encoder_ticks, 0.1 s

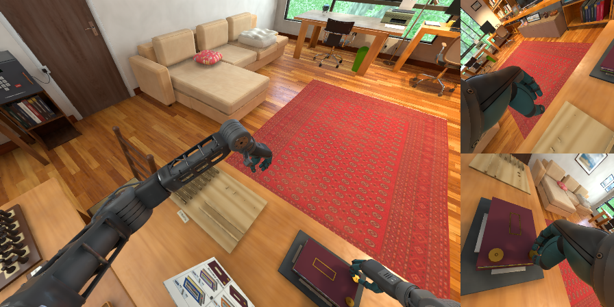R joints 41 77 -74 102 -91 25 153, 465 -361 81, 0 0 -100, 75 66 0, 8, tips 13 38 122, 23 62 124, 6 61 124, -10 43 56. L joints 57 22 -47 81 55 -74 -3, 646 72 280, -2 3 -100, -73 69 3, 20, tips 15 -29 125, 24 -64 126, 6 -65 125, -10 -41 66. Torso joints 456. Base. Camera 233 28 818, 62 24 -75, 36 -93 0
2513,2919,1201,3203,1014,2337,3794,8,13,38,122,23,62,124,6,61,124,-10,43,56,2697,2299,1513,2967,2670,1201,2014,20,15,-29,125,24,-64,126,6,-65,125,-10,-41,66,456,0,0,2048

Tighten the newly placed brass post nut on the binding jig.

2510,2915,1197,3202,1006,2332,3798,0,16,44,120,23,59,123,6,59,123,-10,43,57,2696,2301,1513,2969,2670,1200,2014,20,15,-29,125,24,-64,126,6,-65,125,-10,-41,66,455,0,0,2048
